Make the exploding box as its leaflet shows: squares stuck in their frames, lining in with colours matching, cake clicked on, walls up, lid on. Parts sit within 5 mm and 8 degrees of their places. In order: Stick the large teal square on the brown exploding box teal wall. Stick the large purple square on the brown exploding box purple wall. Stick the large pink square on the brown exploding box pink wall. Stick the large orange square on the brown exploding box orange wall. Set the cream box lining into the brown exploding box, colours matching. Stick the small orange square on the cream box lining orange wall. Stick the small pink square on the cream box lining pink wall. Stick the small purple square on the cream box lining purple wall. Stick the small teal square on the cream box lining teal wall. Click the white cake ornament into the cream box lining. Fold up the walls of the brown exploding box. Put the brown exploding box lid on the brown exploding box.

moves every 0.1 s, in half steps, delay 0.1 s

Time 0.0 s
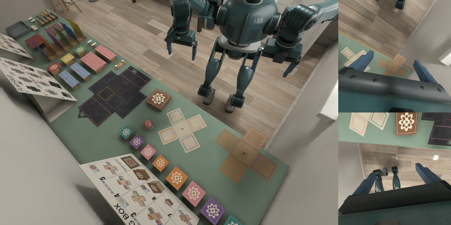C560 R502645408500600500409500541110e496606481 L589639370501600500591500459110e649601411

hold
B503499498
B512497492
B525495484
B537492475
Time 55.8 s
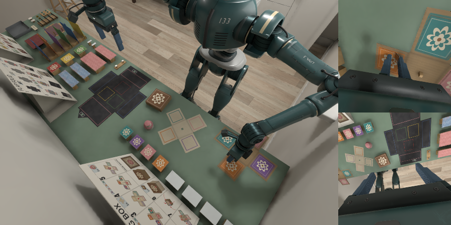C560 R431611395500600500426500567110e448573467 L553705299482597483570525567018e629625335

L502504501514500483500
L501506503514500483504
L503508503515500486500
L503508503516500484500
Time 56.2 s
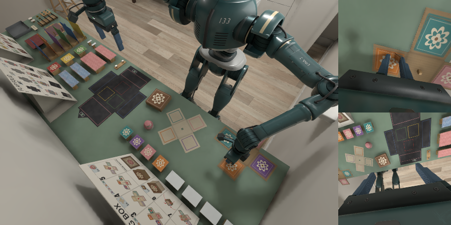C560 R431611395500600500426500567110e448573467 L553706299494600494572509569026e622625332

L505510504514500483500
L506512506513500485508
L508510507509500490500
L506504506
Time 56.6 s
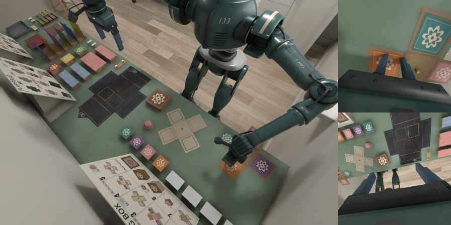C560 R431611395500600500426500567110e448573467 L554708300504600504572494569034e615625329

hold
hold
L504498501
L503492499500500500500
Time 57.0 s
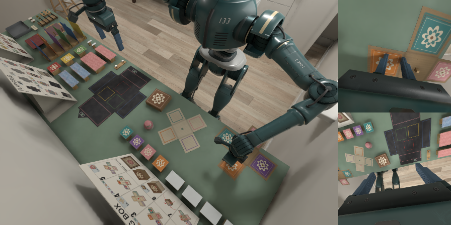C560 R431611395500600500426500567110e448573467 L555708301505600505572493569034e615626329

L498490480494500506500
L495492465491500510500
L498502472494500506500
L499510489497500503500
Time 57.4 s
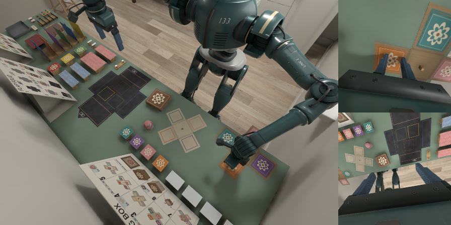C560 R431611395500600500426500567110e448573467 L555707296501600501572499569034e616625329

L498512499
L499510502
L500502500
L502496501
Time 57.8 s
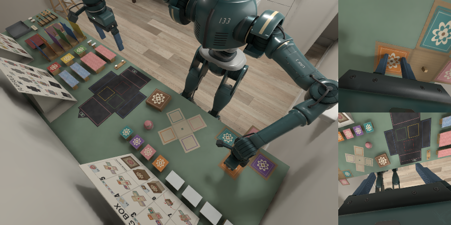C560 R431611395500600500426500567110e448573467 L555708296500600500572500569034e616626329

L503490497
L506488494
L516492482
L526500473
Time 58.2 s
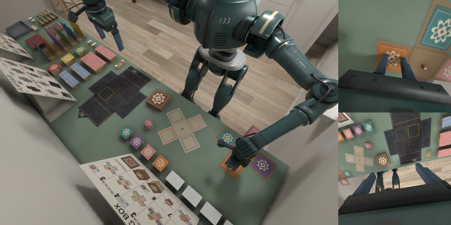C560 R431611395500600500426500567110e448573467 L556707295500600500572500569034e617626329

L519506479
L509510492
L500512500
L500512500
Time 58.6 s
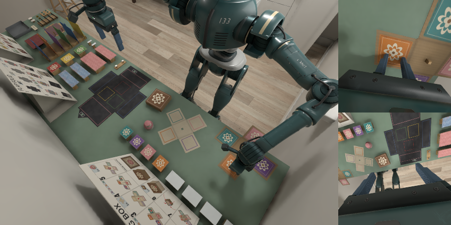C560 R431611395500600500426500567110e448573467 L559708291500600500572500569034e617626330

hold
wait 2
L500496500
L501484503
L506470521
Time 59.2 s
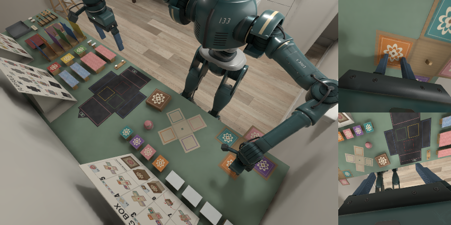C560 R431611395500600500426500567110e448573467 L559708291500600500572500569034e617626330

L515466545
L536474558
L557488563500498500500
L559502557
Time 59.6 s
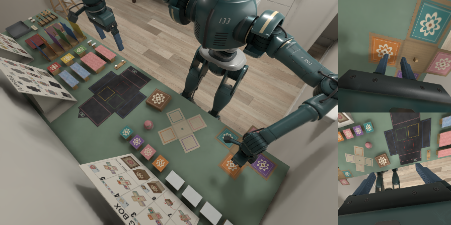C560 R431611395500600500426500567110e448573467 L563702299500600500572500569034e626624333

L546510546
L527520526
L510526509
L495524496
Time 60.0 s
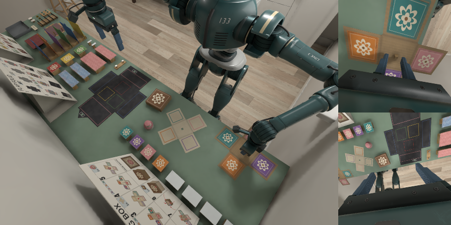C560 R431611395500600500426500567110e448573467 L573704309500600499572501570034e637625340

L484516484e476498482
L476508476e469496479
L468502469e462494475
L464500467
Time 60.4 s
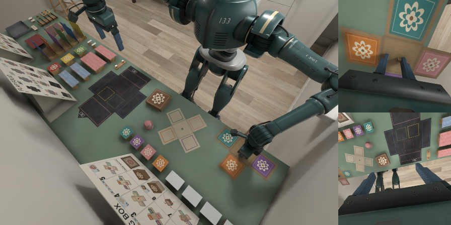C560 R431611395500600500426500567110e448572467 L570708306500600500572500570034e632625337

L463500465
L466500468
L469500471
L476500477
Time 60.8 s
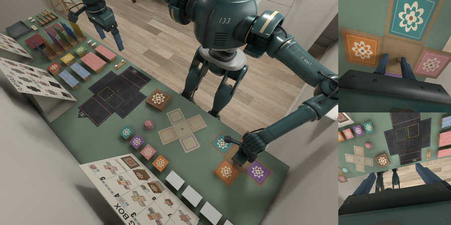C560 R431611395500600500426500567110e448572467 L562708299500600500572500570034e623625332

L484498484
L494488494
L502480501
L520474515
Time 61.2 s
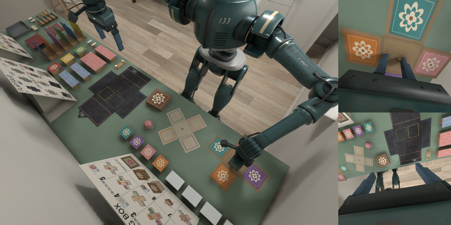C560 R431611395500600500426500567110e448572467 L559707295500600500572500570034e619625330

L541474530
L562484548
L572496557
L574506558
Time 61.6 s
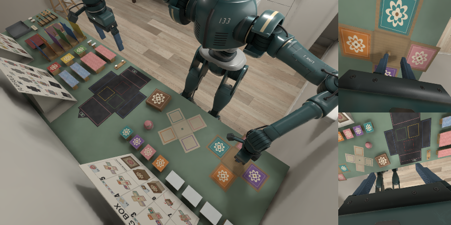C560 R431611395500600500426500567110e448573467 L567702301500600500572500570034e630624335

L567512551
L546524534
L522532516
L506530506
